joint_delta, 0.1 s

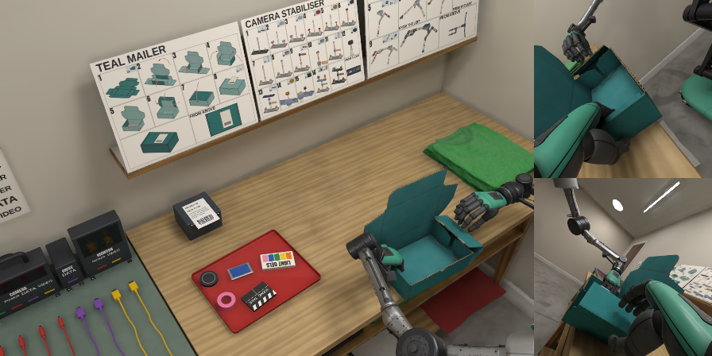R joints 33 43 -36 71 136 -70 -97, 492 -158 922, 10 70 -71, 11 70 71, 45, tips 15 17 124, 21 77 125, 4 77 125, -13 78 122, -28 79 110. L joints 49 30 -47 68 86 -78 -76, 517 141 857, 1 0 -100, 8 100 0, 6, tips 16 -48 122, 21 -69 124, 4 -69 124, -13 -68 121, -27 -72 109. Torso joints 321. Base. Camera -29 888 2019, 63 -40 -66, -55 -83 -2

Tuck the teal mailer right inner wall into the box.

R504475490502482520506500t500500500i500500500m500500500r500500500l500499500 L500498498495496503498494t501494498i500504499m500500500r500502499l500500500 B500500500
